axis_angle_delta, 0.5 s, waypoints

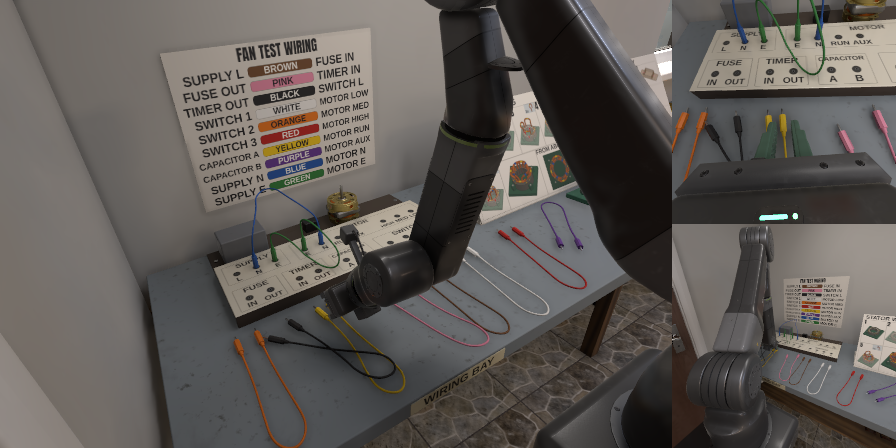R 523 204 863, 71 6 -70, 8 -100 0, 20. Base. Camera 29 431 1335, 78 -38 -49, -48 -88 -9

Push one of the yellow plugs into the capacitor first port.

position: 1.6 0.1 -2.6; rotation: -0.34 0.36 0.87 0.5; gripper: 0.0
base: 0.0 0.0 0.0
